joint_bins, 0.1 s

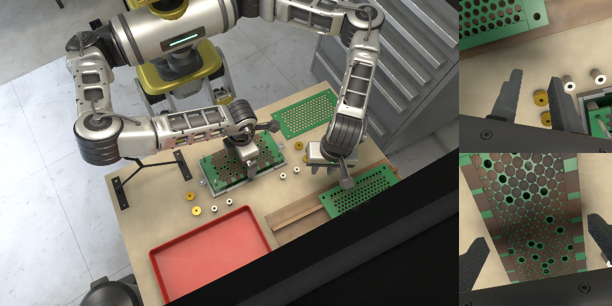R joints 104 8 -107 99 102 -73 -3, 370 31 55, 0 0 -100, 100 0 0, 110. L joints 94 38 -95 84 94 -88 16, 511 200 75, 0 0 -100, -49 -87 0, 30. Torso joints 349. Base. Camera 705 -120 850, -41 14 -90, 43 90 -5

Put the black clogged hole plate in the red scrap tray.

126 128 127 127 126 129 128 254 127 123 131 106 128 124 76 69 128 128 128 128
